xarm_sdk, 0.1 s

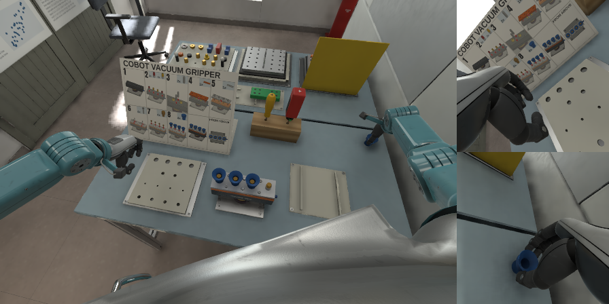R 394 -707 38, 0 0 -100, 44 -90 0, 35, tips 15 20 125, 24 70 126, 6 70 125. L 481 151 138, 0 0 -100, -88 47 0, 14, tips 17 -26 106, 17 -68 108, 6 -44 74. Base. Head -17 56. Camera 88 -21 672, 53 -17 -83, -30 -96 0
right.set_servo_cartesian([394.1, -706.5, 38.4, -179.8, 0.1, 26.0])
right.set_gripper_position(309)
right.move_thumb(15.1, 19.8, 124.6)
right.move_index(24.3, 69.7, 125.9)
right.move_middle(6.0, 69.8, 125.2)
left.set_servo_cartesian([480.5, 150.7, 138.4, 179.8, 0.1, -117.9])
left.set_gripper_position(127)
left.move_thumb(17.0, -26.4, 106.1)
left.move_index(17.5, -67.8, 107.7)
left.move_middle(6.5, -43.7, 73.7)
base.move(0.0, 0.0, 0.0)
head.move(-17.2, 56.0)

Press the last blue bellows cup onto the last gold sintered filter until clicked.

right.set_servo_cartesian([394.1, -706.5, 40.9, -179.8, 0.1, 26.0])
right.set_gripper_position(231)
right.move_thumb(15.6, 29.7, 122.6)
right.move_index(23.2, 64.3, 124.8)
right.move_middle(6.5, 66.7, 124.2)
left.move_index(17.2, -67.6, 107.2)
left.move_middle(6.5, -43.7, 73.8)
base.move(-0.1, 0.0, 0.0)
head.move(-17.1, 55.9)
